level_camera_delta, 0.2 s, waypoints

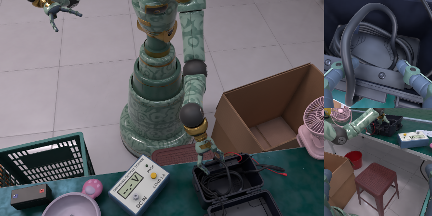R -302 583 789, 75 24 -62, -64 3 -77, 83, tips 0 -50 96, 0 49 97. L 157 763 360, 41 71 -57, -87 12 -47, 34, tips 0 23 96, 0 -22 96. Camera 850, 1 80 60, 100 -1 0

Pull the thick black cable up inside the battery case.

R500501500500500500500 L491499498500500500484t500491499i500512498
